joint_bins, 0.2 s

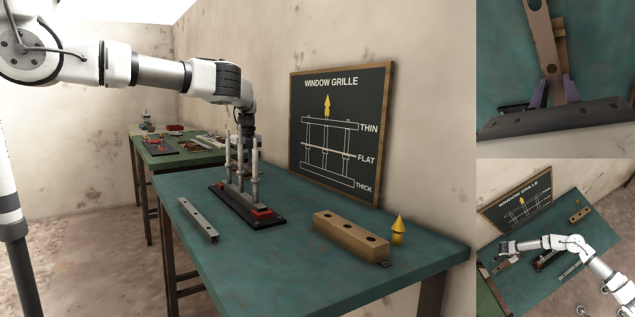R joints 1 83 -99 60 -89 74 -33, 808 331 43, 0 8 -100, 100 4 0, 30. Torso joints 672. Base. Camera 340 -611 323, 41 88 -23, 90 -43 -2

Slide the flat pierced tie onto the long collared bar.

149 139 131 157 131 135 135 3 128 128 128 128
